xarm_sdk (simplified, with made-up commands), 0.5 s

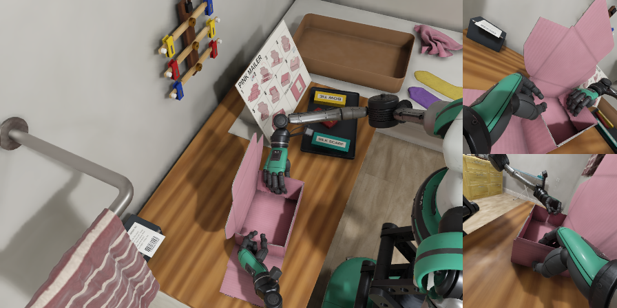R 478 -101 41, -35 26 -90, 8 97 25, 26, tips 14 26 124, 21 66 125, 4 68 125, -12 70 122, -28 71 109. L 496 118 72, 3 -97 -25, -100 -1 -5, 0, tips 16 -37 123, 16 -60 125, 6 -43 74, -10 -40 66, -22 -39 59. Base. Camera 323 653 1195, 26 -56 -79, -93 -38 -4
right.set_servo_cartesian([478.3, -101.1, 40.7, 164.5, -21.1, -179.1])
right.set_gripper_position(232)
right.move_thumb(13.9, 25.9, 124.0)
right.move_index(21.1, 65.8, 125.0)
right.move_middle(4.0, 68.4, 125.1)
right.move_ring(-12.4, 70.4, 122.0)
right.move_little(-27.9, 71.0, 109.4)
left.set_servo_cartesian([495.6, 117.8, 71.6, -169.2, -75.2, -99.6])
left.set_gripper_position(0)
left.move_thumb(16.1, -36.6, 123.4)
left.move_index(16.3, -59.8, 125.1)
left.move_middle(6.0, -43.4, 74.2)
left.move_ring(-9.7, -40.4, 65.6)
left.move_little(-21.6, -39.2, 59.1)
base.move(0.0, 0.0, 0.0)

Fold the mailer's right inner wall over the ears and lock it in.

right.set_servo_cartesian([478.9, -100.3, 38.6, 164.6, -21.3, -178.6])
right.set_gripper_position(101)
right.move_thumb(16.0, 35.2, 122.0)
right.move_index(21.2, 63.6, 124.0)
right.move_middle(4.0, 66.8, 124.7)
right.move_ring(-12.2, 68.2, 121.4)
right.move_little(-27.9, 70.7, 109.4)
left.set_servo_cartesian([496.4, 117.7, 68.3, -168.1, -75.9, -100.5])
left.set_gripper_position(135)
left.move_thumb(-0.2, -22.4, 123.1)
left.move_index(14.6, -61.9, 125.2)
left.move_middle(5.8, -43.1, 74.1)
left.move_little(-21.4, -39.2, 59.1)
base.move(-0.3, 0.0, 0.0)
